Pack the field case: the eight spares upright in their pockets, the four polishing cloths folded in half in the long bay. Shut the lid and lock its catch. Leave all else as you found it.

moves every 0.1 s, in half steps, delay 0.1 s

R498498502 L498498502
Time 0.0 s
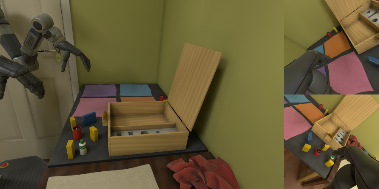C525 R402563375500600500595500530096t515488623i521606624m504606625r487607622l472604602e334574362 L421560449500600500405500470096t515512623i521394624m504394625r487393622l472396602e346562470

B504498498
B514494493
R500500500 L500500500 B527488486
B538483479
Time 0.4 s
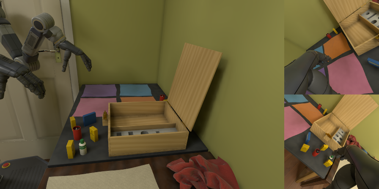C525 R404562373501600500596499529096t515488623i521606624m504606625r487607622l472604602e337574361 L424559447500600500404500471096t515512623i521394624m504394625r487393622l472396602e349562469

B546480475
B549478474
B547479475
B541482478
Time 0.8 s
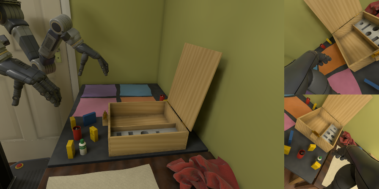C525 R424563362500600500598500521096t515488623i521606624m504606625r487607622l472604602e352574356 L449561434500600500402500479096t515512623i521394624m504394625r487393622l472396602e373562463

B531486483
B519491490
hold
hold
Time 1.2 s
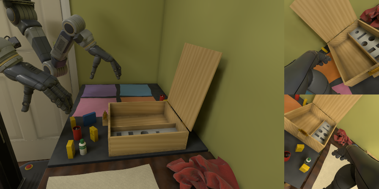C525 R434563355499600500599500517096t515488623i521606624m504606625r487607622l472604602e364574351 L462560426499600500401500483096t515512623i521394624m504394625r487393622l472396602e390562457

hold
hold
hold
hold
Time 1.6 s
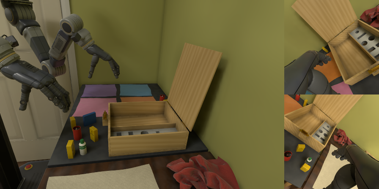C525 R432562356500600500599500517096t515488623i521606624m504606625r487607622l472604602e364574351 L460560426500600500401500483096t515512623i521394624m504394625r487393622l472396602e390562457

hold
hold
hold
hold
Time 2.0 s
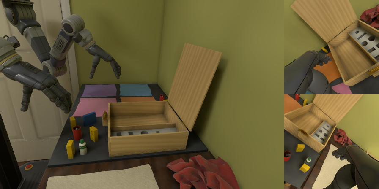C525 R433563356500600500599500517096t515488623i521606624m504606625r487607622l472604602e364574351 L461560426500600500401500483096t515512623i521394624m504394625r487393622l472396602e390562457

hold
Rr500497501
Ri501500500m501500500r500476499l501488505
Ri502500500m502500500r501442481l505457504
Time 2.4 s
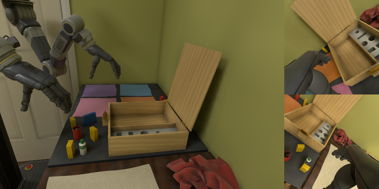C525 R433563356500600500599500517096t515488623i521606624m504606625r487605622l472604602e364574351 L461560426500600500401500483096t515512623i521394624m504394625r487393622l472396602e390562457

Rr502439455l507437481
Ri502500500r502460450l505449457
Rl503476457
Rr501499488
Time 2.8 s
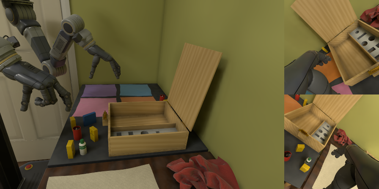C525 R433563356500600500599500517096t515488623i523605624m506606625r489540576l478538577e364574351 L461560426500600500401500483096t515512623i521394624m504394625r487393622l472396602e390562457

Rr501500497l501501491
R498500502500498500500t500505501i500491501m500494500r501501495l500501495 L497498505500502500500
R501504506500492500500t500512501i500485501m500488500l500501497 L493500514500506500500
R506508509500486500500i500486500m500488500r500501497e506504509 L490500527500510500500
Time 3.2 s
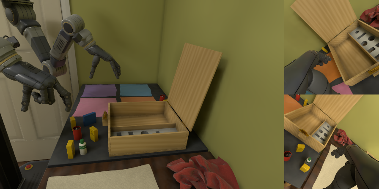C525 R433563356500600500598500518096t515490624i524600625m506603625r490540568l479539560e364574351 L461560427500600500401500484096t515512623i521394624m504394625r487393622l472396602e390562457

R511512514500478500500t500513500i500489500m500488500e511504512 L486500540500516500500
R514514515500472500500t500511500i500495500m500488500 L482502549500522500500
R514516515500468498500t500507500i500495500m500495500 L481504551500524498500
R514516515500468498500t500505500m501495500 L481502551500522498500
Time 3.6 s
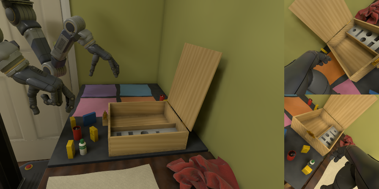C525 R436566358499600500593500536066t515506624i524587625m506587625r490540566l479539560e365574352 L458561436500600500400500498096t515512623i521394624m504394625r487393622l472396602e387565462

R514518515500470500500t500506500i500497500r500500499 L481502551500522500500
R514518515500470500500t500501500i500499500m500499500r499500500 L483502551500522502500
R514516517500470498500t500501500m500499500 L483502551500522500500
R514516517500470498500t500499500 L483502551500522500500
